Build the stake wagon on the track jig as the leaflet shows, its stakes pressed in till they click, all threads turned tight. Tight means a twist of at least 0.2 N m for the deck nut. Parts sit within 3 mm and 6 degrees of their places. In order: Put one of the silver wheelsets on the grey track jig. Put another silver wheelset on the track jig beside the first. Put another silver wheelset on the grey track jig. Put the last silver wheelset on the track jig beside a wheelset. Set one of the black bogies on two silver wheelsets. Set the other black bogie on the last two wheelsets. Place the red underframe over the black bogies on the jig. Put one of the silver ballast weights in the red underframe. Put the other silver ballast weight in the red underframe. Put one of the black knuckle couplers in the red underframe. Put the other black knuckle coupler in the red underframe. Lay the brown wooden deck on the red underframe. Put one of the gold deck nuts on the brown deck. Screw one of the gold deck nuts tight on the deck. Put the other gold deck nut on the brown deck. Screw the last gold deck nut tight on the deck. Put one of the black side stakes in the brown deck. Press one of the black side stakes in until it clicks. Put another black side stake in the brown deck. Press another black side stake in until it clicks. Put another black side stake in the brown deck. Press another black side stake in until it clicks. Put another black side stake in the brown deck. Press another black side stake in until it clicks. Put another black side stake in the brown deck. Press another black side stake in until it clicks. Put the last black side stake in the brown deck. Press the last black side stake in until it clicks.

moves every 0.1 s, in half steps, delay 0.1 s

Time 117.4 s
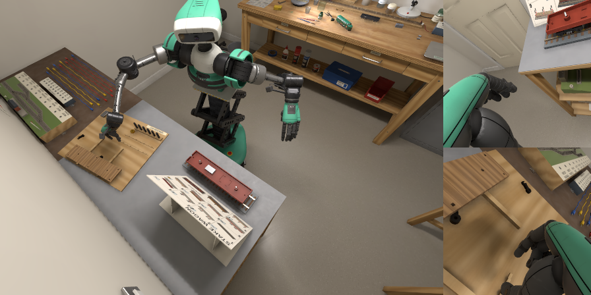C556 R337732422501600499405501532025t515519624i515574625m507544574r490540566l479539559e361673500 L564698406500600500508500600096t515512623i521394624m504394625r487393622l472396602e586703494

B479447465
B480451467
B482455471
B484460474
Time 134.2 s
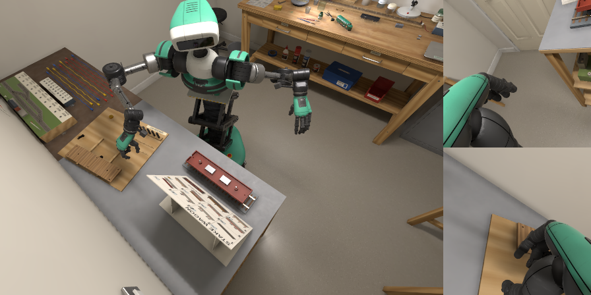C556 R378716387501600498426500432021t515522624i515572625m506543574r490540566l479539559e353666479 L578698415501600500489500599096t515512623i521394624m504394625r487393622l472396602e582703505

hold
hold
hold
hold
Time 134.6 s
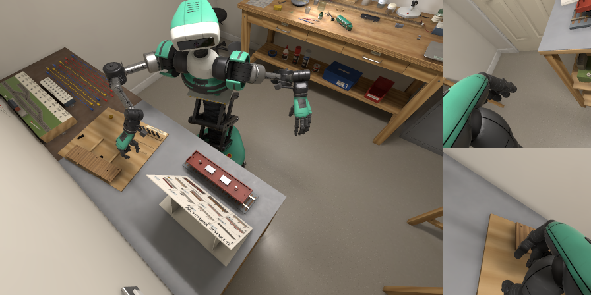C556 R379715387501600499426499432021t515522624i515572625m506543574r490540566l479539559e353666479 L578699414500600500489500599096t515512623i521394624m504394625r487393622l472396602e582703504

hold
hold
R489500505502492501500
R474500509502484504500
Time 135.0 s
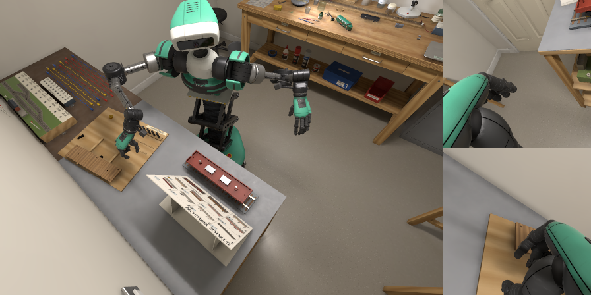C556 R379715387501600498426499432021t515522624i515572625m506543574r490540566l479539559e353666479 L578699415500600500489500599096t515512623i521394624m504394625r487393622l472396602e582703504

R452500513504470505500
R437500517507458507500
R421500523508448510500
R413500527506440512500
